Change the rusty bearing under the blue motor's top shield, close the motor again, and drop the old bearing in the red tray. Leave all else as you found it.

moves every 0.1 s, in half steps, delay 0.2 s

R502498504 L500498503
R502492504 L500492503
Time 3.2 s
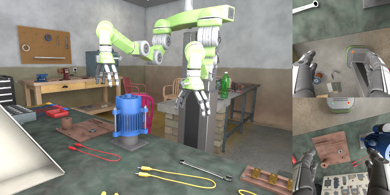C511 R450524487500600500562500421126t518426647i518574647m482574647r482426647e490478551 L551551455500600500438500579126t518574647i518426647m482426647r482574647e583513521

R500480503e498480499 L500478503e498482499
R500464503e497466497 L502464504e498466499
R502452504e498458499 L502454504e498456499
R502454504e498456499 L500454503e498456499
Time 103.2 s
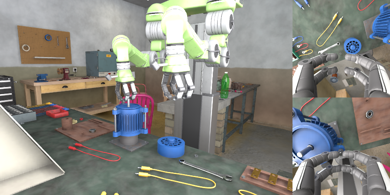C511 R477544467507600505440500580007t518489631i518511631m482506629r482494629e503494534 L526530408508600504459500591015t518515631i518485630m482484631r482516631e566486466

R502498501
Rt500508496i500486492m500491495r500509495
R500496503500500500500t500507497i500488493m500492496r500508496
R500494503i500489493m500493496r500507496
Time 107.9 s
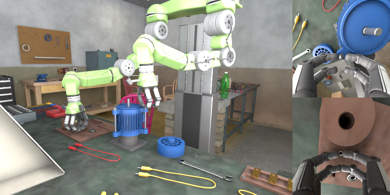C511 R414584476508600496543500590006t518489631i518511632m482506629r482494629e469506526 L503546444508600504459500591015t518516630i518484630m482484631r482516631e563496481

R503498500
Ri499492495 Li500498502
Rt500503498i499496498m500498499r500502499 Lt500495500i500504501m500505500r500495500
Rt500499500i500499500m500499500r500501500 Li500505500
Ri500501500m500501500r500499500 Li500505500m500505500r500495500
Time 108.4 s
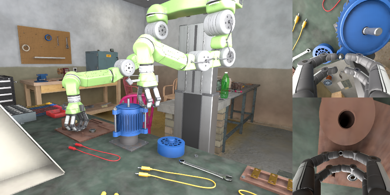C511 R414584476508600496543500590006t518489631i518511632m482506629r482494629e469506526 L503546444508600504459500591015t519516631i518484631m482484631r482516631e563496481

Rt500498500i500502500m500502500r500498500 Lt499496500i500501500m500505500r500495500
Rt500497500i500503500m500503500r500497500 Lt499501500m500505500r500495500
Rt500497499i500505499m500507500r500494500 Lm500505500r500495500
Ri500503499r500494500 Lt500501500m500503500r500498500
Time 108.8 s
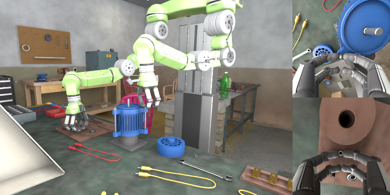C511 R414584476508600496543500590009t518487631i518512632m482507630r482492630e469506526 L503546444507600504459500591008t519511631i518487631m482490631r482510631e563496481

Rm500506501r500495501 Lt500498499i500504498m500503498r500497498
Lt500496498i500506497m500504496r500495496
hold
hold
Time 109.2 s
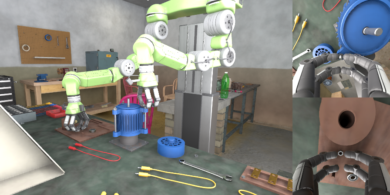C511 R414584476508600496543500590014t518485630i518515631m482514630r482486630e469506526 L503546444508600504459500591008t518511630i518487630m482493631r482507631e563496481

R502494501
R502488501 L503496500
R503476500 L503492500
R503460500502502501500 L502486501
